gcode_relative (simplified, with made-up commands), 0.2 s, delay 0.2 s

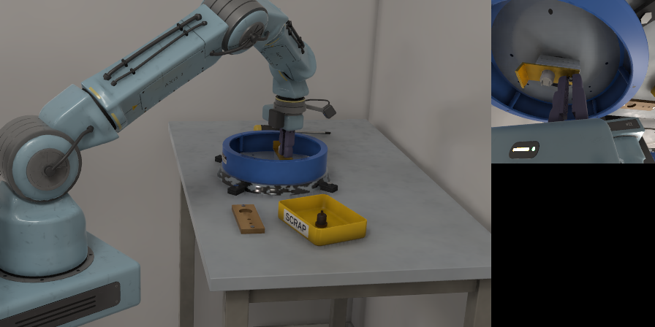R 687 76 64, 0 1 -100, -19 -98 -1, 7. Camera -506 -1114 609, 63 70 -32, 75 -66 3

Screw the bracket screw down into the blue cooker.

G91 G1 X-1.2 Y1.6 Z0.0 A-0.1 B0.0 C-18.8 S0.3
